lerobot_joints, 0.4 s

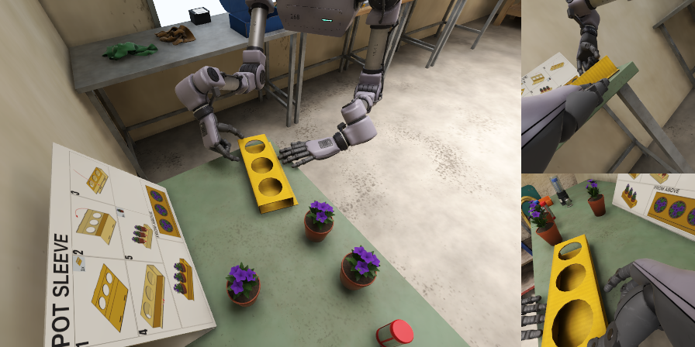R joints 35 -9 85 30 -99 23, 582 -51 911, -40 62 -68, 92 21 -34, 47, tips 15 4 124, 24 88 125, 5 43 74, -11 40 66, -27 37 59. L joints -2 7 114 53 -72 -50, 466 144 808, 23 -33 -92, -53 75 -40, 30, tips 56 -104 74, 31 -145 95, 5 -152 103, -20 -145 97, -44 -123 85. Torso joints 415. Base. Camera 1053 299 1445, -57 -33 -75, -45 89 -4
{"right_j1.pos": 34.8, "right_j2.pos": -9.4, "right_j3.pos": 84.9, "right_j4.pos": 30.0, "right_j5.pos": -99.0, "right_j6.pos": 23.3, "right_grip.pos": 49, "right_thumb_x.pos": 14.6, "right_thumb_y.pos": 3.9, "right_thumb_z.pos": 124.0, "right_index_x.pos": 24.3, "right_index_y.pos": 88.5, "right_index_z.pos": 125.1, "right_middle_x.pos": 5.0, "right_middle_y.pos": 43.5, "right_middle_z.pos": 74.1, "right_ring_x.pos": -11.3, "right_ring_y.pos": 40.0, "right_ring_z.pos": 66.1, "right_little_x.pos": -27.0, "right_little_y.pos": 37.4, "right_little_z.pos": 59.2, "left_j1.pos": -1.5, "left_j2.pos": 6.6, "left_j3.pos": 114.4, "left_j4.pos": 53.2, "left_j5.pos": -71.9, "left_j6.pos": -49.8, "left_grip.pos": 31, "left_thumb_x.pos": 55.7, "left_thumb_y.pos": -103.7, "left_thumb_z.pos": 74.2, "left_index_x.pos": 30.5, "left_index_y.pos": -145.0, "left_index_z.pos": 95.1, "left_middle_x.pos": 5.0, "left_middle_y.pos": -152.4, "left_middle_z.pos": 102.9, "left_ring_x.pos": -20.1, "left_ring_y.pos": -144.8, "left_ring_z.pos": 97.3, "left_little_x.pos": -44.5, "left_little_y.pos": -123.0, "left_little_z.pos": 84.6, "t1.pos": 414.9, "forward.pos": 0.0, "left.pos": 0.0, "turn_left.pos": 0.0}

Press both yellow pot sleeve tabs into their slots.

{"right_j1.pos": 34.6, "right_j2.pos": -6.8, "right_j3.pos": 92.5, "right_j4.pos": 29.6, "right_j5.pos": -101.1, "right_j6.pos": 19.8, "right_grip.pos": 49, "right_thumb_x.pos": 14.6, "right_thumb_y.pos": 3.6, "right_thumb_z.pos": 123.9, "right_index_x.pos": 24.1, "right_index_y.pos": 88.5, "right_index_z.pos": 125.1, "right_middle_x.pos": 5.0, "right_middle_y.pos": 43.5, "right_middle_z.pos": 74.2, "right_ring_x.pos": -11.4, "right_ring_y.pos": 40.0, "right_ring_z.pos": 66.2, "right_little_x.pos": -27.0, "right_little_y.pos": 37.4, "right_little_z.pos": 59.2, "left_j1.pos": 0.6, "left_j2.pos": 7.2, "left_j3.pos": 120.8, "left_j4.pos": 51.0, "left_j5.pos": -78.3, "left_j6.pos": -42.4, "left_grip.pos": 26, "left_thumb_x.pos": 55.7, "left_thumb_y.pos": -103.7, "left_thumb_z.pos": 74.2, "left_index_x.pos": 30.4, "left_index_y.pos": -145.3, "left_index_z.pos": 95.1, "left_middle_x.pos": 5.0, "left_middle_y.pos": -145.6, "left_middle_z.pos": 110.0, "left_ring_x.pos": -20.2, "left_ring_y.pos": -144.6, "left_ring_z.pos": 98.0, "left_little_x.pos": -44.3, "left_little_y.pos": -124.0, "left_little_z.pos": 83.9, "t1.pos": 414.8, "forward.pos": 0.0, "left.pos": 0.0, "turn_left.pos": 0.0}
